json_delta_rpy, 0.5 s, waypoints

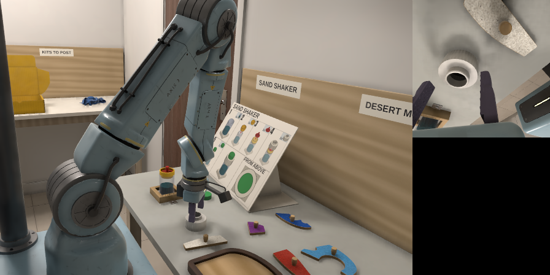R 354 121 49, -1 0 -100, -72 -69 0, 72. Base. Camera -38 -578 510, 50 82 -28, 86 -50 5

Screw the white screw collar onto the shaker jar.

{"arm": {"position": {"x": 3.7, "y": 3.3, "z": -29.1}, "rotation": {"roll": -0.1, "pitch": -0.1, "yaw": -0.3}, "grip": 0.71}, "base": {"forward": 0.0, "left": 0.5, "turn_left": 0.0}}
